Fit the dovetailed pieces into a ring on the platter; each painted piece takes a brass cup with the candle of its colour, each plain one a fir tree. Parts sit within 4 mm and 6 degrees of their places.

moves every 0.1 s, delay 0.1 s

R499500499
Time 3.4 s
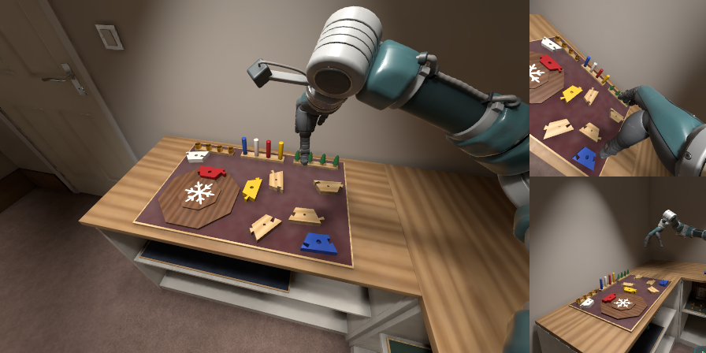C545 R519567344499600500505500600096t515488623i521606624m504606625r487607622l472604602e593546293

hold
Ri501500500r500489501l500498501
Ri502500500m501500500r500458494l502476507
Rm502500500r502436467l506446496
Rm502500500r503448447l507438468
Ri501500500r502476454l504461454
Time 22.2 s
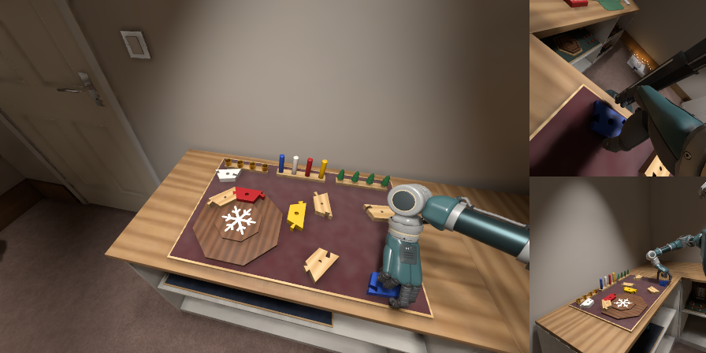C545 R578639297499600501485501401074t515502624i524591625m507591626r490540566l478539559e619567257

hold
hold
R499504500t500505500i500495500m500495500
R499508500500500499500
R499511500i500495500m500495500
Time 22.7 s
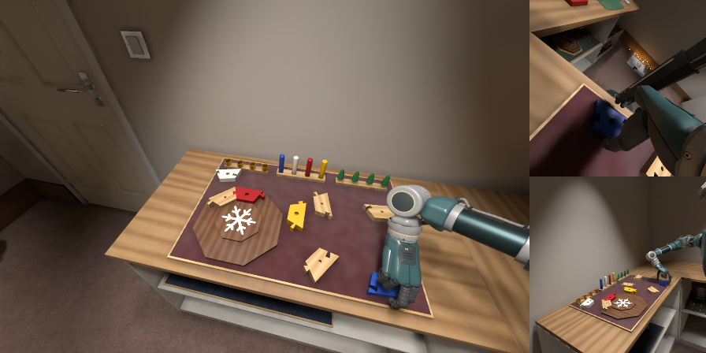C545 R578640297499600501485501401072t515503624i524590625m507590626r490540566l478539559e619568257

R499510500t500504500i500495500m500495500
R499508500t500504500i500495500m500495500
R499505500t500504500i500495500m500495500
Rt500504500i500495500m500495500
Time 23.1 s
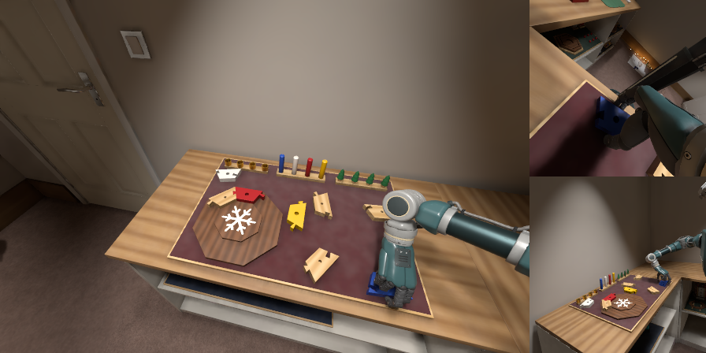C545 R578645298500600501485501401058t515509624i524582625m507582626r490540566l478539559e618569258

R499500499t500504500i500495500m500495500
R499500499t500504500i500495500m500494500
Rt500499500i500499500m500499500
Rt500512499i499495499m499494498r500500499
Rt501526495i499489498m499489496r500500497l500500497
Rt503536491i498483497m499484495l501500497
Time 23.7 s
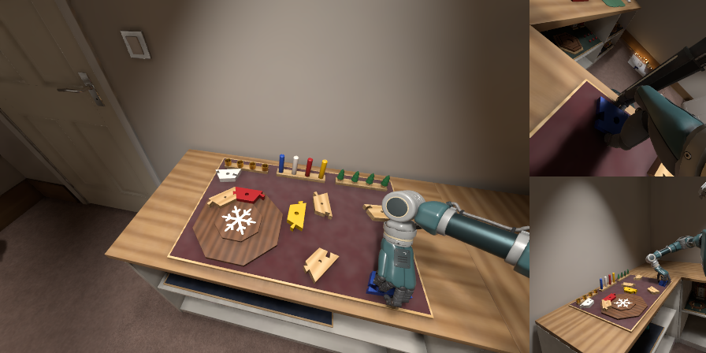C545 R578646298500600501485501401052t515511625i524578626m507578626r490540566l478539559e618570258

Ri499484497r500500497
Rt503535491i499481496m500482495r500500497l501501498
Rl501501498
R499498499r500500497l500500498
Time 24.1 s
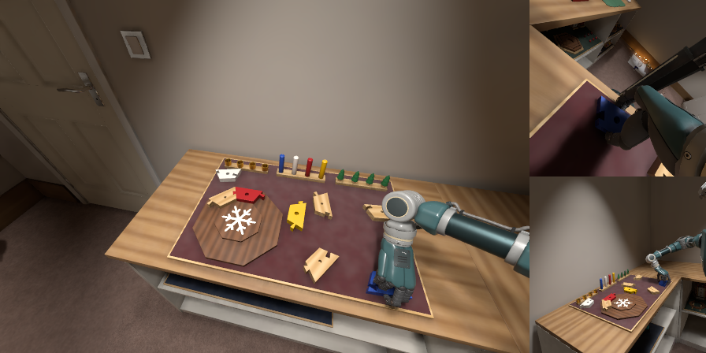C545 R578646298500600501485501401048t515514624i524577625m506577625r490540562l479540556e618570258

R497492500r500500497l500500498
R494485501500501500500
R484474506500505500500r500501498l500501498
R472466511500510500500e496493512
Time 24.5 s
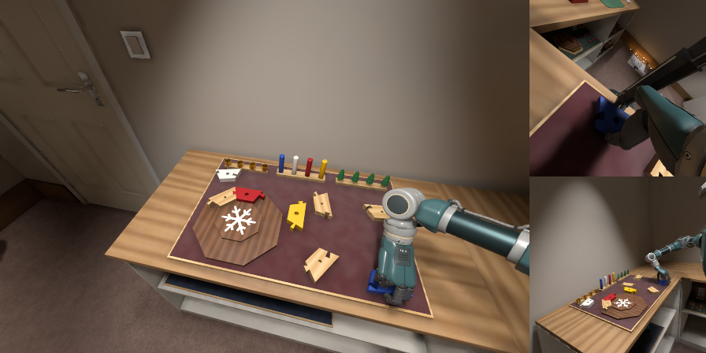C545 R577644298500600501485501401048t515514624i524577625m507577625r490540559l479540554e618569258

R458468517500515500500e492493521
R449477521500519500500r499501499l500501499
R444488523500521500500
R442495524500521500500
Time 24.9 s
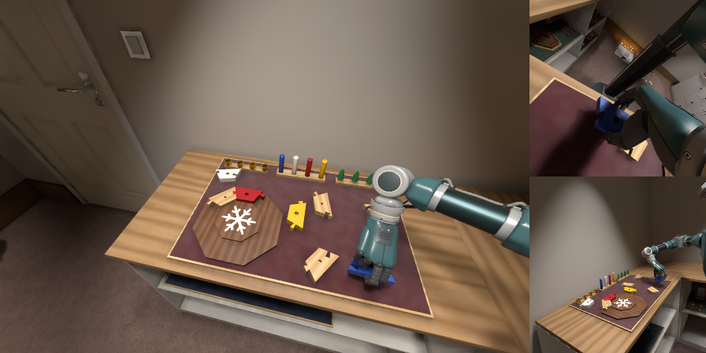C545 R564631303500600501468501405048t515514624i524577625m507577625r491541558l479541552e615567267

R442498524500521500500r500501499l500500499e479507531
R442499523500521501500e478504530
R442500523501521501500
R442501524501521500500
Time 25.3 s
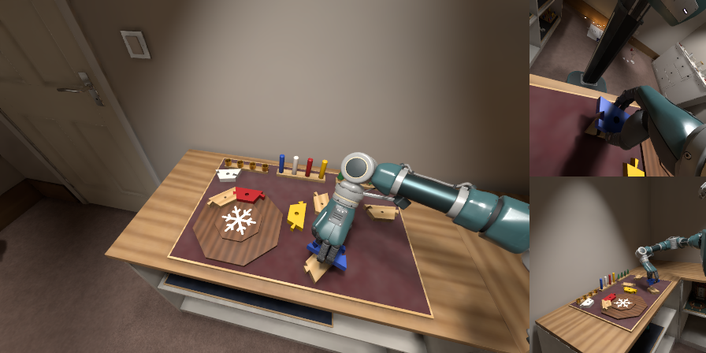C545 R538629315500600500438500421048t515514624i524577625m507577625r490542556l478542551e606569280

R442500524501522500500
R442500524501522501500e472505525
R442500524501521501500e470502525
R442501524501521500500e469500524
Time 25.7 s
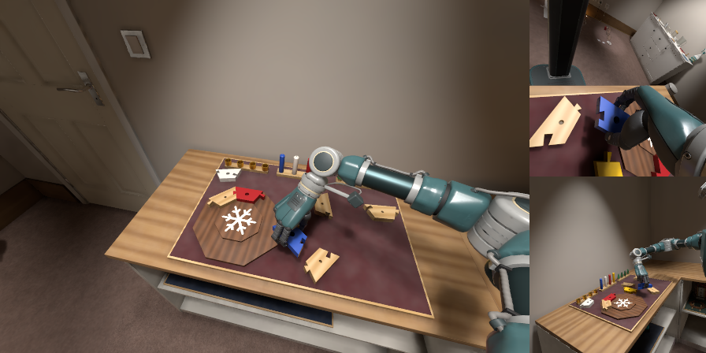C545 R513629325500600499417500444048t515514624i524577625m507577625r490542556l478542551e595572291

R442501524501522500500e465501524
R442500525501522500500e465501521
R442500525501521501500e461499521
R442500524502521500500
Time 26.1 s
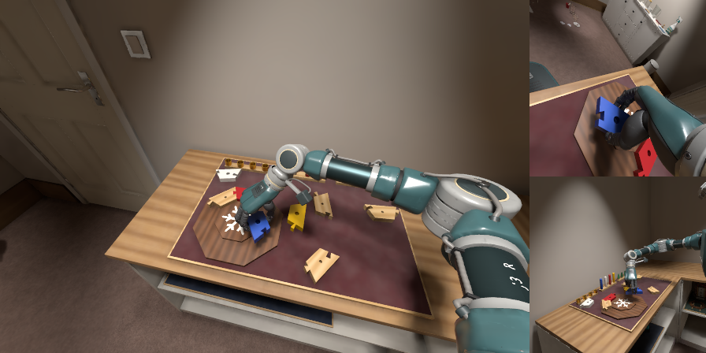C545 R489629335500600499404500472048t515514624i524577625m507577625r490542556l478542551e580572302

R443500524502521500500
R445501523501521500500
R450504521501519500500e456497512
R457507518502516500500e460496509
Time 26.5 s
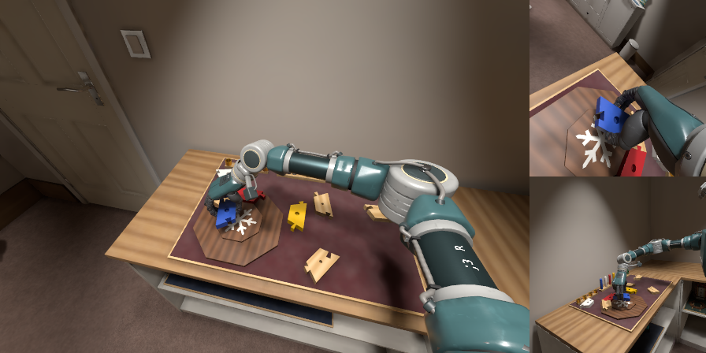C545 R466629345500600498400500501048t515514624i524577625m507577625r490542556l478542551e562570309

R469511514502512500500e469501505
R479513510501508500500e477505502
R489512505501504501500
R495509502501502501500
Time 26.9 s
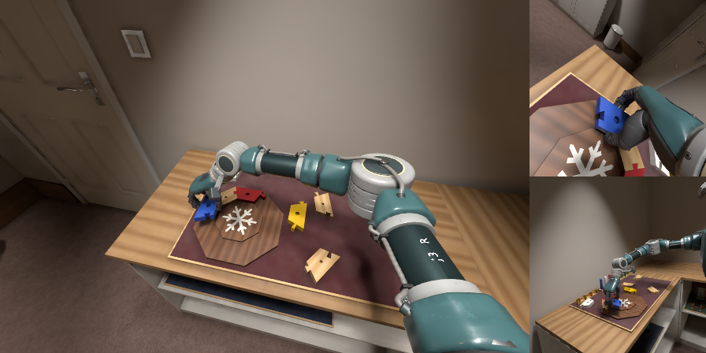C545 R453632350500600499402500519048t515514624i524577625m507577625r490542556l478542551e549570312

hold
R500502499
hold
Rt504535490r500501500
